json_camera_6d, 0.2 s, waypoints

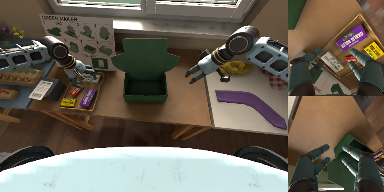R 227 -89 547, -29 34 89, -80 42 -42, 30, tips 19 -23 131, 19 23 131, -19 23 131, -19 -22 131. L -309 -84 628, 7 40 91, -76 61 -21, 68, tips 19 42 131, 19 -42 131, -19 -42 131, -19 42 131. Base. Head 0 62. Camera 1412, 0 -47 -88
{"right": {"position": [0.227, -0.089, 0.547], "rotation": [0.518, 0.841, -0.153, -0.804, 0.418, -0.423], "gripper": 0.030, "thumb": [0.019, -0.023, 0.131], "index": [0.019, 0.023, 0.131], "middle": [-0.019, 0.023, 0.131], "ring": [-0.019, -0.022, 0.131]}, "left": {"position": [-0.309, -0.084, 0.628], "rotation": [0.645, 0.680, -0.350, -0.761, 0.613, -0.211], "gripper": 0.068, "thumb": [0.019, 0.042, 0.131], "index": [0.019, -0.042, 0.131], "middle": [-0.019, -0.042, 0.131], "ring": [-0.019, 0.042, 0.131]}, "base": [0.000, 0.000, 0.000], "head": [0.002, 1.082]}

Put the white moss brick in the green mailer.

{"right": {"position": [0.227, -0.089, 0.547], "rotation": [0.519, 0.841, -0.155, -0.805, 0.419, -0.420], "gripper": 0.030, "thumb": [0.019, -0.023, 0.131], "index": [0.019, 0.023, 0.130], "middle": [-0.019, 0.022, 0.130], "ring": [-0.019, -0.022, 0.131]}, "left": {"position": [-0.320, -0.100, 0.652], "rotation": [0.795, 0.534, -0.287, -0.605, 0.736, -0.305], "gripper": 0.068, "thumb": [0.019, 0.042, 0.131], "index": [0.019, -0.042, 0.131], "middle": [-0.019, -0.042, 0.131], "ring": [-0.019, 0.042, 0.131]}, "base": [0.000, 0.000, 0.000], "head": [0.000, 1.081]}
